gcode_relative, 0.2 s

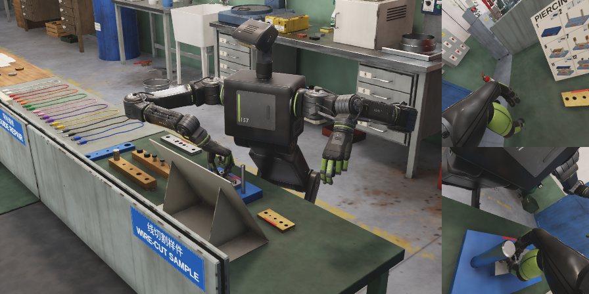R 298 -47 70, 8 11 -99, -58 81 5, 14, tips 14 30 124, 24 60 126, 7 59 125, -10 43 56, -22 42 51. L 436 397 209, 0 0 -100, -100 0 0, 33, tips 15 -23 124, 23 -70 126, 6 -70 125, -10 -40 66, -21 -39 59. Base. Camera 1825 773 939, -81 -43 -41, -46 89 -3

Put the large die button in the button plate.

T1 G91 G1 X0.0 Y0.4 Z3.2 A0.0 B0.0 C0.0 S0.0
T2 G91 G1 X0.4 Y0.0 Z-0.2 A0.0 B0.0 C0.0 S32.6
